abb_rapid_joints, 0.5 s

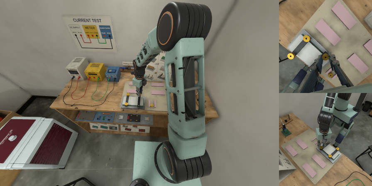R joints -12 34 10 107 -9 39 -32, 483 159 86, 1 0 -100, 85 -53 1, 24. Torso joints 361. Base. Camera -4 138 691, 63 3 -78, 4 -100 0
MoveAbsJ [-11.8,34.3,9.7,106.8,-8.9,39.1,-31.6], vmax, fine, tool0;
g_MoveTo 24.1;
Set_torso [360.5];
Set_base [0.0,0.0,0.0];

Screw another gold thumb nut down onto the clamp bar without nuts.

MoveAbsJ [-12.0,35.1,9.5,107.1,-9.1,37.9,-31.3], vmax, fine, tool0;
g_MoveTo 15.0;
